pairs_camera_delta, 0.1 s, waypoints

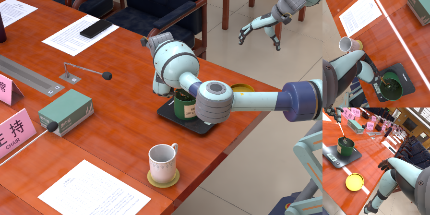R 358 -225 1958, 6 78 63, -91 -21 35, 96, tips 15 -21 117, 21 115 119, 4 116 120, -13 115 117. L 30 -60 1821, 40 24 88, 35 -93 10, 0, tips 16 -41 123, 17 -53 125, 7 -45 63, -10 -44 56. Camera 2041, -5 -78 -63

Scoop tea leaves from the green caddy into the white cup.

R: position x=+0 y=+0 z=+0 thumb thumb_x=+0 thumb_y=-1 thumb_z=+0 index index_x=+0 index_y=+0 index_z=+0 ring ring_x=+0 ring_y=-1 ring_z=+1 | L: position x=+9 y=+1 z=+13 rotation rx=-7.2 ry=-3.6 rz=+5.0 grip=+1 thumb thumb_x=+3 thumb_y=-18 thumb_z=-8 index index_x=+2 index_y=+18 index_z=-8 middle middle_x=+0 middle_y=+1 middle_z=+0 ring ring_x=+0 ring_y=+0 ring_z=+0
